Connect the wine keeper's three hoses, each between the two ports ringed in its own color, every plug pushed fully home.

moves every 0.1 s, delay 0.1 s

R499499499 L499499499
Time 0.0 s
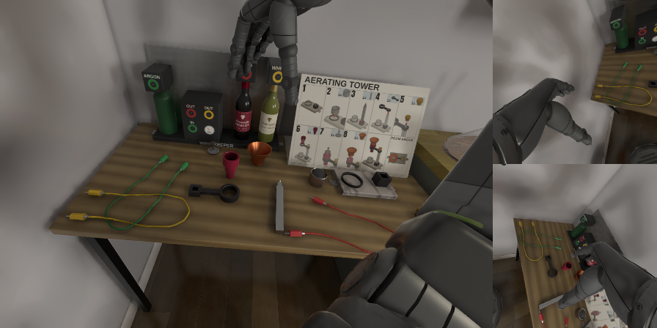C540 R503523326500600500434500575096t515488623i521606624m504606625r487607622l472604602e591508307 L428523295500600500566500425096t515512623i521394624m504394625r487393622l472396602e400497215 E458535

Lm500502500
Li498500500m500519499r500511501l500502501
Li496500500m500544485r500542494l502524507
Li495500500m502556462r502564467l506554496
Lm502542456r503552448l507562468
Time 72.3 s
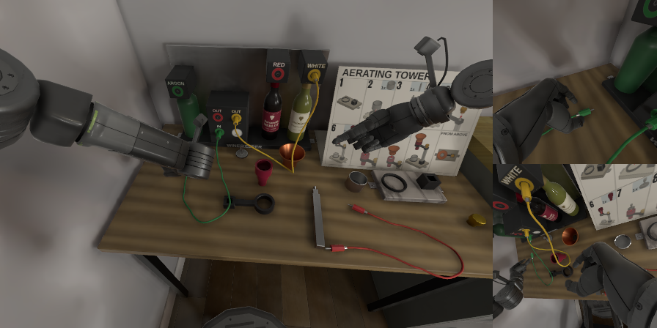C547 R550573339411542483521572566018t515524625i515570625m506543574r490541566l478539560e628541262 L449617363510582557598500482017t515476624i515430625m507456574r490460566l478460559e426523301 E493544

hold
hold
L499502503
L499507507500499500500e497513504
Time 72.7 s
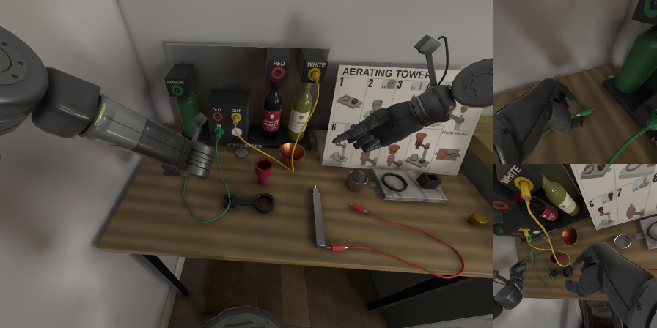C547 R550573339411542483521572566018t515524625i515570625m506543574r490541566l478539560e628541262 L449616362510582557598500483017t515476624i515430625m507456574r490460566l478460559e427522301 E493544

L499517511500498500500e492528508
L499523512t500497500i500502500e490538509
L499522509500498500500t500495500i500504500e491535507
L499516504i500504500e493526504
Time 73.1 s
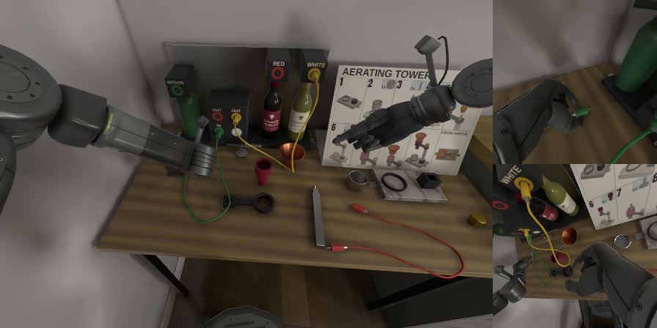C547 R550573339411542483521572566018t515524625i515570625m506543574r490541566l478539560e628541262 L449623367509582557599500485016t515474624i515431625m507456574r490460566l478460559e424534303 E493544

L499508500t500495500i500505500e495516502
L500502499t500496500i500505500e494509500
Lt500496500i500505500e495507500
Lt499496500i500505500e494508500
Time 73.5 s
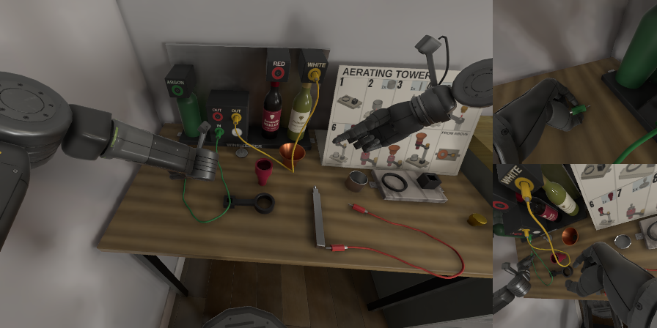C547 R550573339411542483521572566018t515524625i515570625m506543574r490541566l478539560e628541262 L449626368508582557599500485007t516469625i516437625m507456574r490460566l478460559e422538304 E493544

L499501499t499495500i500505500
L499501499t499497499i500503499e493508499
Lt500491497i501509497m500500498r500500498l501500499e495506499
Lt501485494i503515494m500500497r500500497l501500497
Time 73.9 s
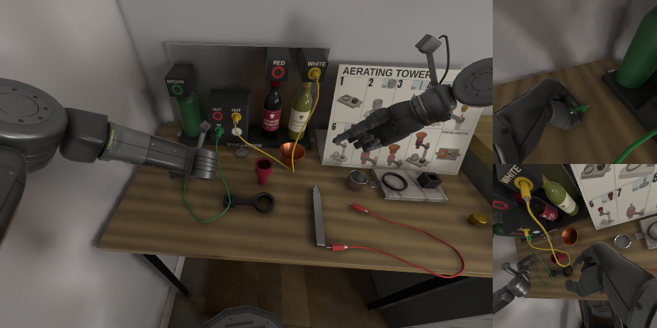C547 R550572339411542483521572566018t515524625i515570625m506543574r490541566l478539560e628540262 L449626368508582557599500485005t516468625i515439626m507456574r490460566l478460559e419541304 E493544

Lt501482494i503516494
Lt500482494i503517494m500500497r500500497
Lm500500497r500500497l501499498
L499498501m500500497l501499498
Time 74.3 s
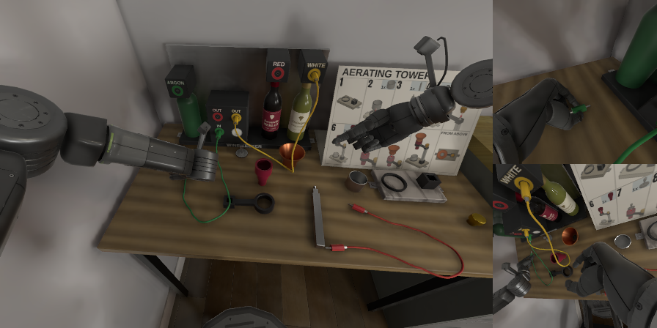C547 R550573339411542483521572566018t515524625i515570625m506543574r490541566l478539560e628541262 L449627368508582557599500485003t516466624i516441625m507456570r490460563l479460556e419541304 E493544

L500493504m500500497r500500497l500499498e499501500
L501485510e495502499
L501475515t501488496i502512496m500500497r500499497l500500498e491504498
L500463518500499502500t501493498i501507498m500500497r500499497l500499498e494498498
